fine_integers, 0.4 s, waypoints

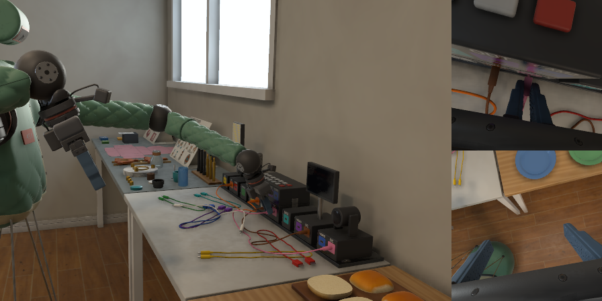R 394 -525 352, 41 8 -91, 20 -98 0, 110. L 933 145 55, 41 9 -91, 21 -98 0, 11. Base. Camera 498 -1392 549, 17 97 -17, 99 -17 2
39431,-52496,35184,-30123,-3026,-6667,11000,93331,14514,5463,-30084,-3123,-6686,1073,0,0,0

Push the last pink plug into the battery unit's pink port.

39430,-52498,35209,-30160,-2999,-6694,11000,94581,14705,5463,-30129,-2939,-6788,0,-5,4,0
